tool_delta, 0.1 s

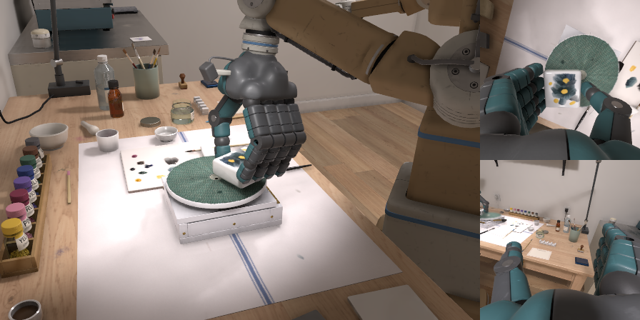R 148 237 1494, -87 7 -49, -50 -13 86, 156, tips 0 -96 181, 43 93 184, 14 93 184, -14 93 184, -43 93 184. L 11 335 682, -12 98 -17, -69 4 72, 73, tips 0 56 180, 43 -43 184, 14 -43 184, -14 -43 184, -43 -43 184. Camera 460, 0 45 89, 100 -1 0

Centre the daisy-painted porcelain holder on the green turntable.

R500500500500500500500 L500499497500500500485t500491499i500504500m500504500r500504500l500504500
